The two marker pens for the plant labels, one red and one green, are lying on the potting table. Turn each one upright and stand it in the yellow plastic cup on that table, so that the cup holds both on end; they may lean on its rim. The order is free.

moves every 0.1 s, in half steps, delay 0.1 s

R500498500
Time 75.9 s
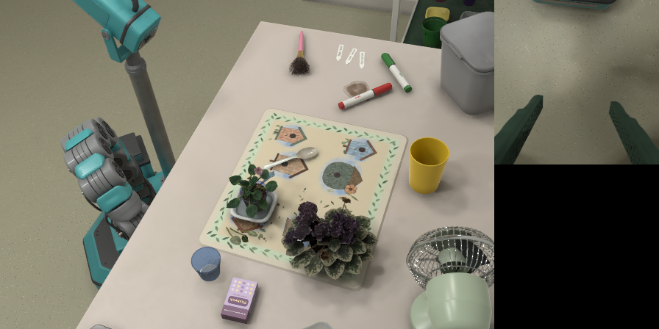C549 R405897459500600500594500535080e381775480

R492498503
R483494505
R466482506
R451470508
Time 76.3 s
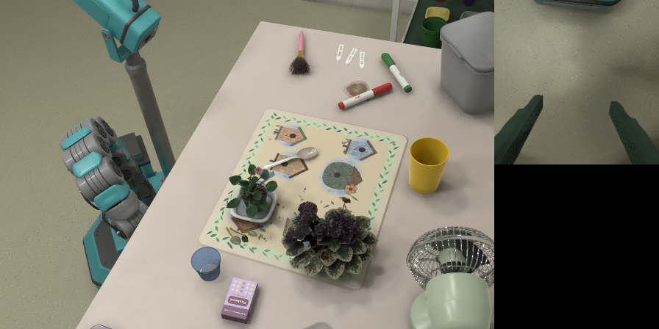C549 R402896460500600500594500535080e379774481

R442450508500506498500
R438424506497516494500
R444408505496532489500
R462402500495550483500
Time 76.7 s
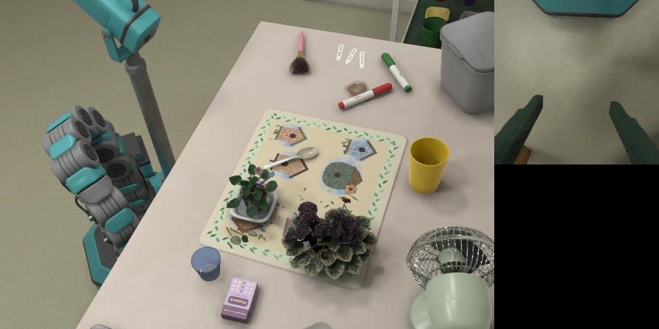C549 R389883462503600498596497527080e364768491

R473402498498562478500
R483402497500566474500
R491400495503568471500e450476575
R497398492505568471500e459478570
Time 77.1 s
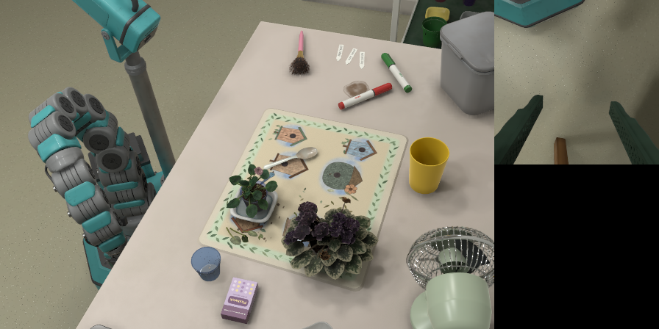C549 R384862462519598491596480481080e348761510

R499400494509568468500
R503398491511566468500
R505398491512566465500
R507398493516564463500
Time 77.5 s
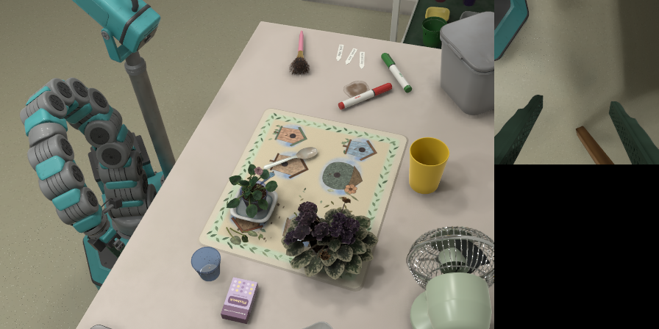C549 R384839460535592484568463436080e341756525

R507396493520562462500
R507398493522560462500
R507398493524558459500
R507396493527556457500e494484525
